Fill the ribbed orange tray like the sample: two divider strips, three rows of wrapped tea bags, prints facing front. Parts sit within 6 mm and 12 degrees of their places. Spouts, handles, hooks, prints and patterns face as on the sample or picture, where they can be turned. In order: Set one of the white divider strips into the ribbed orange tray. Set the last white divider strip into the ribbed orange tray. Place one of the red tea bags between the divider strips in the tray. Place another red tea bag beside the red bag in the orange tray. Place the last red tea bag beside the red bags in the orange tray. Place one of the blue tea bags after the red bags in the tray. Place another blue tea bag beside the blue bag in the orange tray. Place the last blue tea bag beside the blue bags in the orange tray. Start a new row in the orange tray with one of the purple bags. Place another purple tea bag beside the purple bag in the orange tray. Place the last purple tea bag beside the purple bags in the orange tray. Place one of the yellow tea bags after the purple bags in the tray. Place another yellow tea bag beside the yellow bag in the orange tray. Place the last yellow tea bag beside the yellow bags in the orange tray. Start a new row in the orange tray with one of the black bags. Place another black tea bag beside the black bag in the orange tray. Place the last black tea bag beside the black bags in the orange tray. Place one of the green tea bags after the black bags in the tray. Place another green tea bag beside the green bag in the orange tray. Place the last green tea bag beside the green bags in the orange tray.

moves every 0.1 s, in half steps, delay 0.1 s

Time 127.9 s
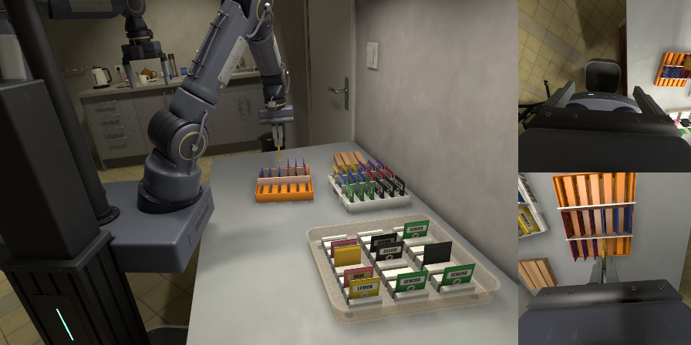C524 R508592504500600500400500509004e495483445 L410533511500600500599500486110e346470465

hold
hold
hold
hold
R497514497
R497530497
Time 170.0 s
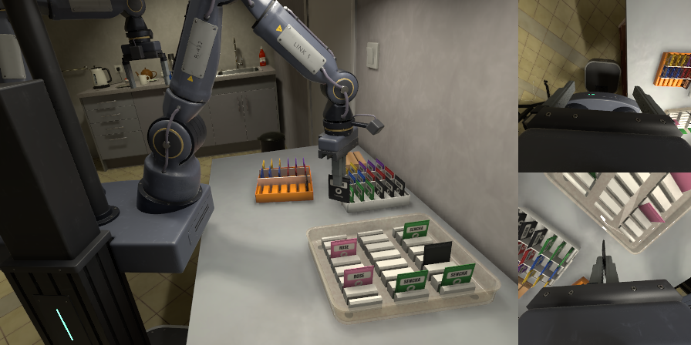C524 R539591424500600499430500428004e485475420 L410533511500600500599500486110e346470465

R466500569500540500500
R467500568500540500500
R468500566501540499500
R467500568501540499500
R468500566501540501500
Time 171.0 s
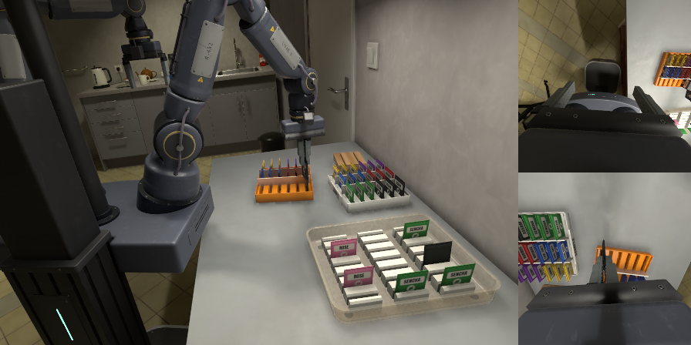C524 R523592461500600500400500493004e486475425 L410533511500600500599500486110e346470465

R477500542501526501500
R488498522501514501500
hold
R499498499
hold
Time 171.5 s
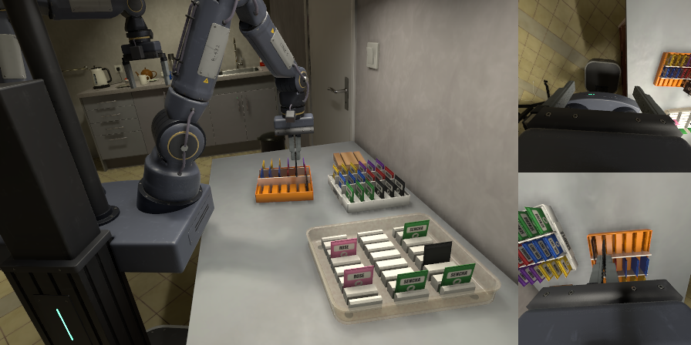C524 R520592469499600500400499509004e487476426 L410533511500600500599500486110e346470465

R499502499
R499514499
R497528497499502499500
R497536497
R499538499501500499500
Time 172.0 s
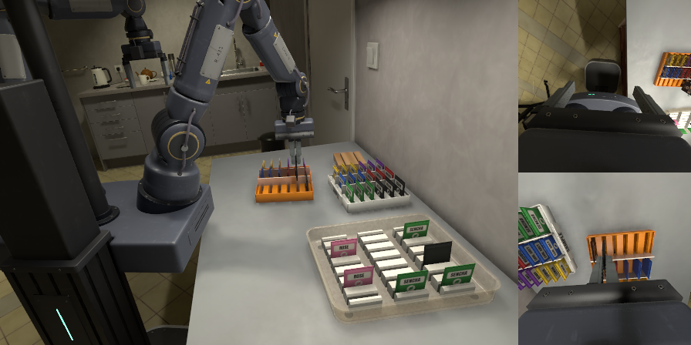C524 R520597469500600500400500510004e491478429 L410533511500600500599500486110e346470465

R499534501e529520508
R499528504
R499526504
R499526501500500500500
R497526497
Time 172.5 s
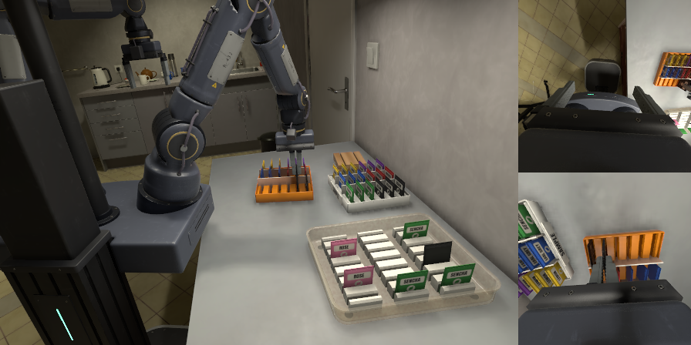C524 R520606470500600500400500509004e497483431 L410533511500600500599500486110e346470465

R497522497
R497518497
R499512499
R499506499
hold
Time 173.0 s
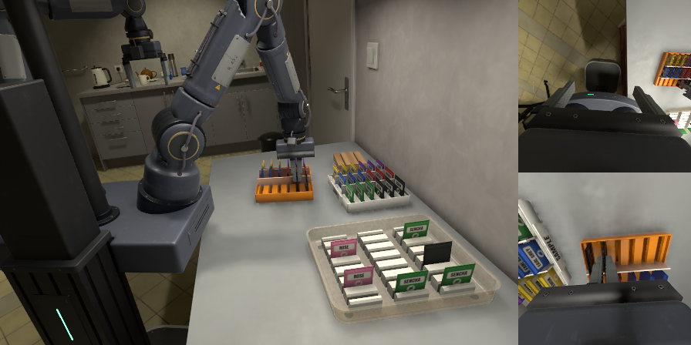C524 R520611470500600500400500509004e500485434 L410533511500600500599500486110e346470465

hold
hold
R499498499500500500513
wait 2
R497498497
R497482497
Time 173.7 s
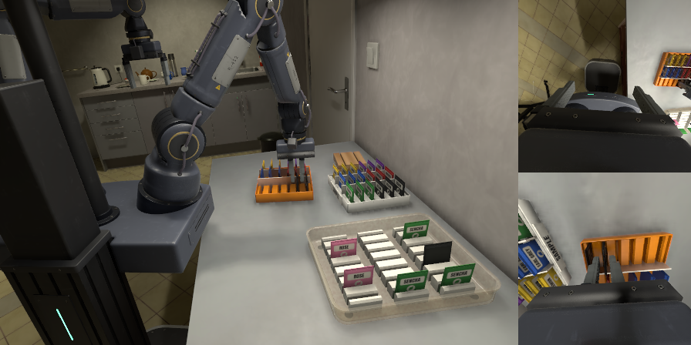C524 R520611470500600500400500509017e500485434 L410533511500600500599500486110e346470465

R498454496
R509444481500490500500
R527456454500476500500
R540476436500466500500
R544490432500464500500
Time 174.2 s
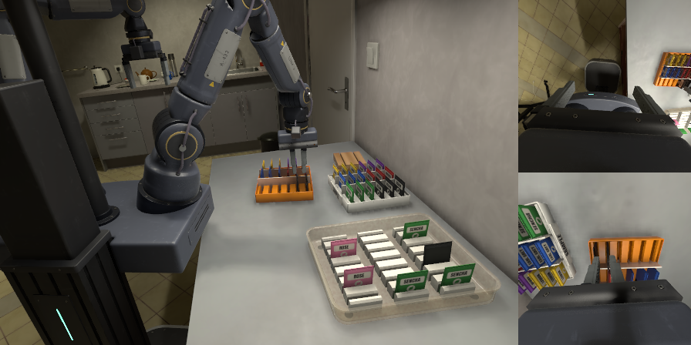C524 R524601464500600500400500498017e493480426 L410533511500600500599500486110e346470465

R543498431500464500500
R543500431500464500500
R544500429500462500500
R543498431500462500500
R541500429500462500500
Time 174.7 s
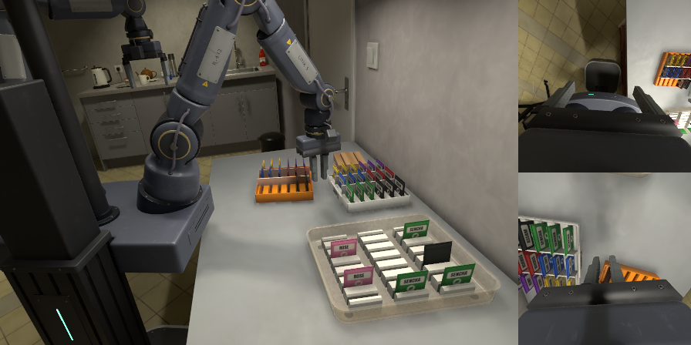C524 R536601445499600500406500465017e494480421 L410533511500600500599500486110e346470465

R543500431499462499500e513510474
R543500431499462499500
R542498432500462500500
R542500432501462499500
R544500429501462499500
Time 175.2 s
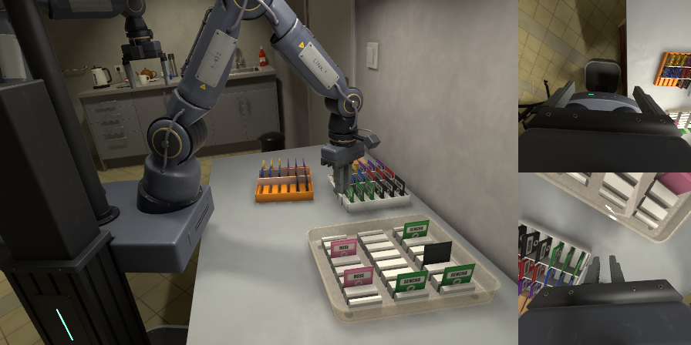C524 R548601427500600500424500435017e498484414 L410533511500600500599500486110e346470465

R543500431500464500500
R543498431499464499500
R543500431499462499500
R542500432500462500500
R543500431500464500500e520532458
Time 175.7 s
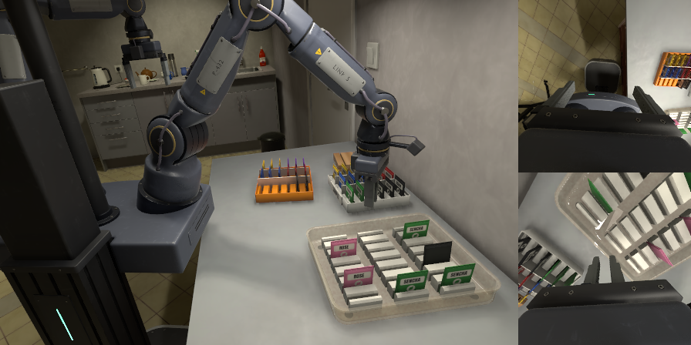C524 R560602408500600500451500413017e503490406 L410533511500600500599500486110e346470465

R544500429499464499500
R543500431499462499500
R543498433500462500500
R542500432500464500500
R542500432501464499500
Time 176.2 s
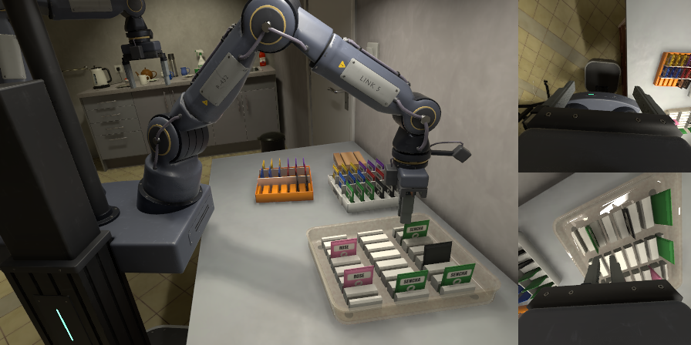C524 R572602390499600500483500401017e508500396 L410533511500600500599500486110e346470465

R539500438500466497500
R532500448499472499500
R520500467500482500500
hold
R500498497
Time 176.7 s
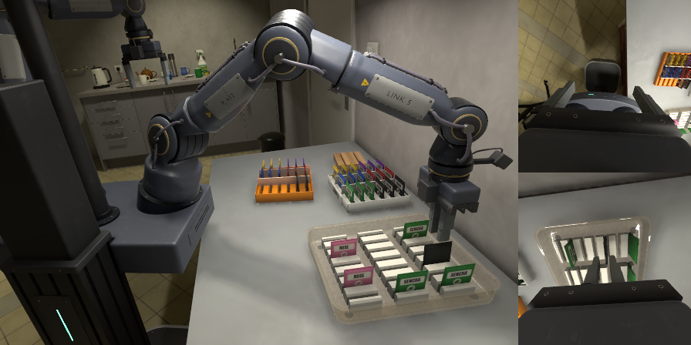C524 R580602377499600501508501400017e511508390 L410533511500600500599500486110e346470465

R497496500499500499500
hold
hold
R500524500
R500546500500500500497
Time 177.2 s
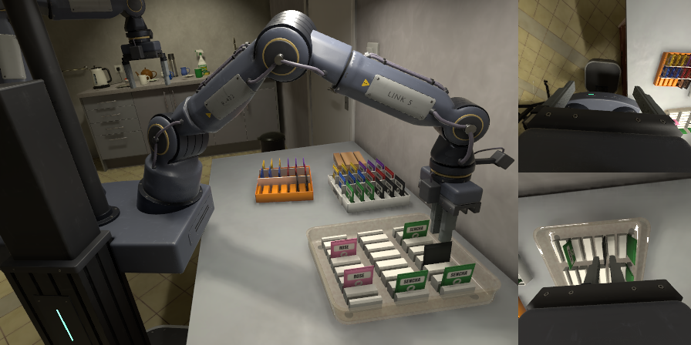C524 R580602376500600500508500400017e512508390 L410533511500600500599500486110e346470465

R498546496
R498530493e505520489
R498514496e501512490
hold
hold
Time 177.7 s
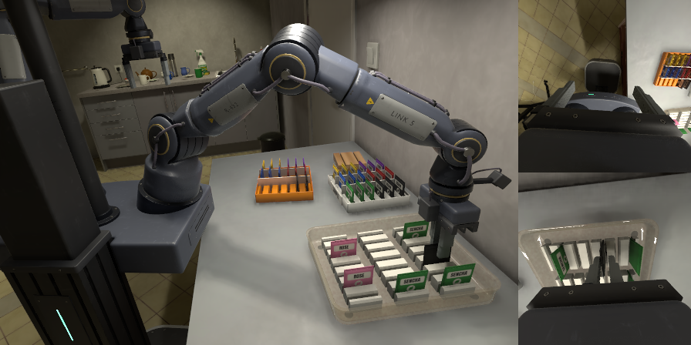C524 R580612376500600500508500400014e514513388 L410532511500600500599500486110e346470465

R497498500500500500497
hold
R497498500500500500497
hold
R499498499500500500497
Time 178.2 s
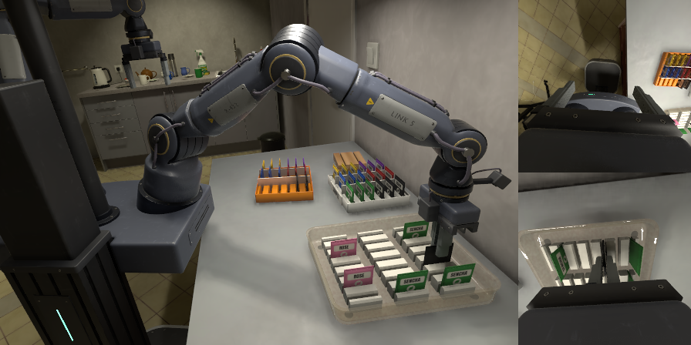C524 R580612376500600500508500400007e513513388 L410533511500600500599500486110e346470465

hold
hold
hold
R499466501
R499432501501500499507
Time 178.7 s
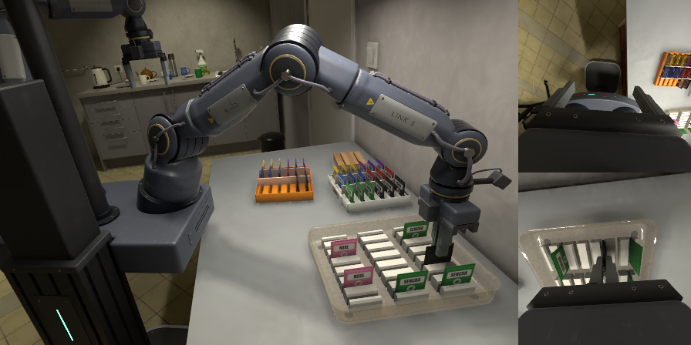C524 R580611376499600500508500400004e513512388 L410533511500600500599500486110e346470465

R493406504501498499500
R485402513500494500500e476444529
R468430544499482501500e475434553
R447462574500468500500e468428566
R434488586500462500500e464436556
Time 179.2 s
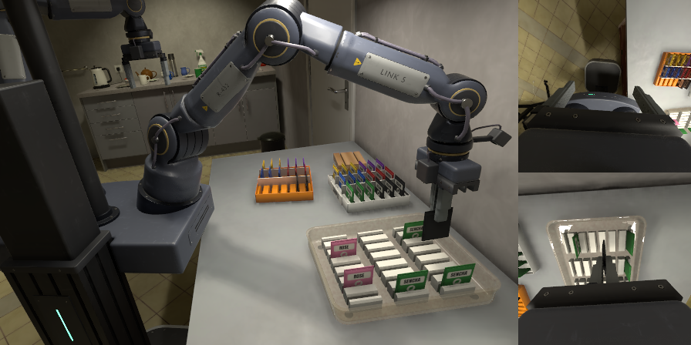C524 R576591383500600500517500402004e505495399 L410532511500600500599500486110e346470465

R431498586501462501500
R432500587501462501500
R434500589500462500500
R432500590500462500500
R432500587500462500500
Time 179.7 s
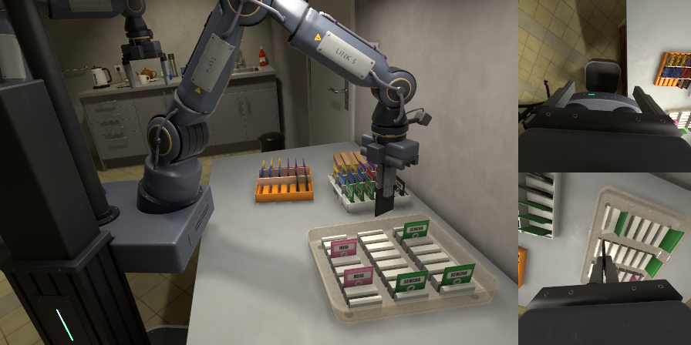C524 R558590407501600500551500414004e495482410 L410533511500600500599500486110e346470465

R434500589501462501500
R432502587501462501500
R432502587500462500500
R432500587500462500500
R432500590500460500500
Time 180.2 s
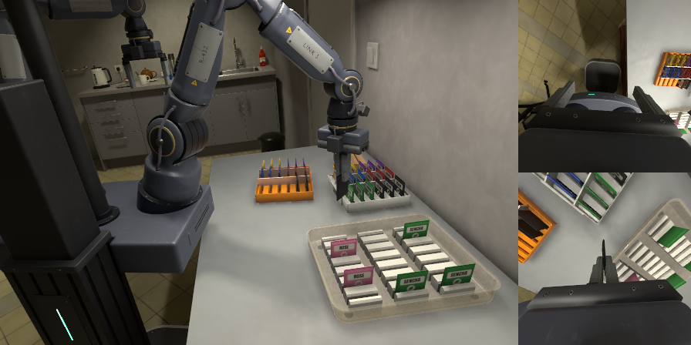C524 R541591431500600500578500437004e486476417 L410533511500600500599500486110e346470465

R432500587501462501500
R432500587501462501500
R434500589500462500500
R434500589500462500500
R434502586501462501500
